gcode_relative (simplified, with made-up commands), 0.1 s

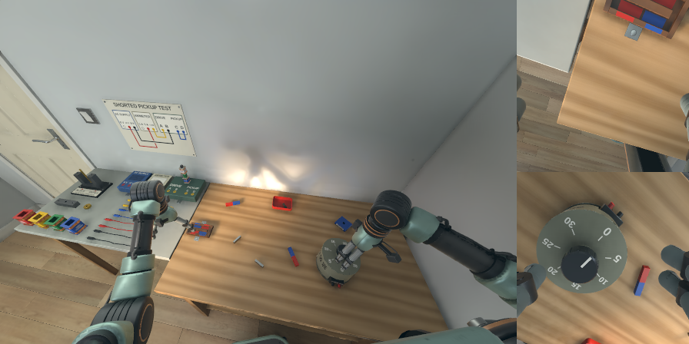R 329 -351 218, -2 2 -100, -40 92 3, 95, tips 0 -57 146, 12 55 147, -12 56 146. L 529 272 158, 0 0 -100, 0 -100 0, 126, tips 0 75 145, 12 -74 147, -12 -74 147. Base. Camera 136 -13 791, 74 -10 -67, -14 -99 0

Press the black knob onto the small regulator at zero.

M2
